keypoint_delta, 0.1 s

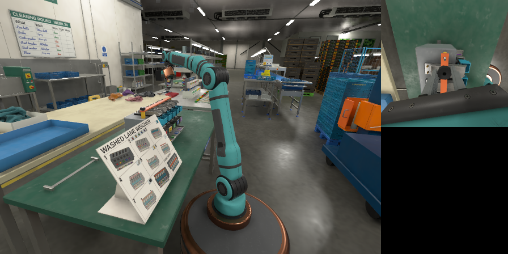R -165 199 1459, 0 100 1, 100 0 0, 30. Base. Camera 531, 1 34 94, 100 -2 0

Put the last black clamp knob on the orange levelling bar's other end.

R503511509512499500491499503 B500500500
